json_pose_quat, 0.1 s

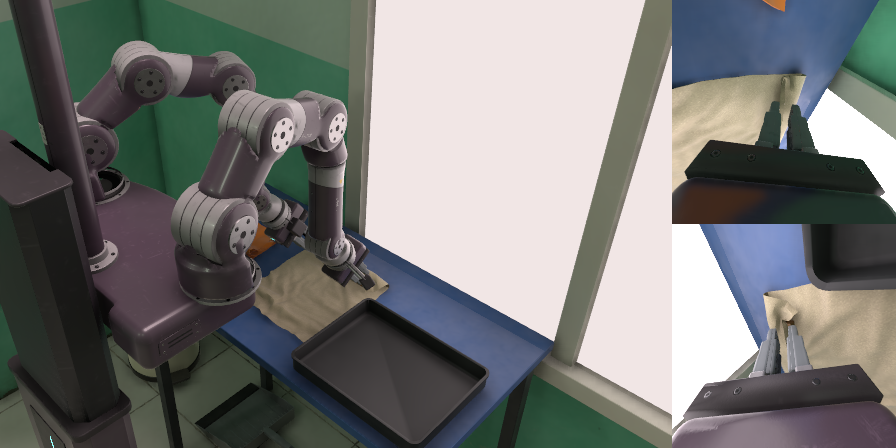R 484 -118 46, 60 10 -79, -80 2 -60, 15. L 489 41 46, 59 -20 -79, 81 8 58, 15. Base. Camera -444 -913 1041, 60 56 -58, 69 -72 1
{"right": {"position": [0.484, -0.118, 0.046], "rotation": [0.263, -0.673, 0.665, -0.188], "gripper": 0.015}, "left": {"position": [0.489, 0.041, 0.046], "rotation": [0.294, 0.663, 0.673, 0.143], "gripper": 0.015}, "base": [0.000, 0.000, 0.000]}

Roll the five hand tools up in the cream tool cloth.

{"right": {"position": [0.458, -0.120, 0.065], "rotation": [0.254, -0.676, 0.668, -0.180], "gripper": 0.019}, "left": {"position": [0.465, 0.044, 0.065], "rotation": [0.282, 0.669, 0.675, 0.133], "gripper": 0.019}}
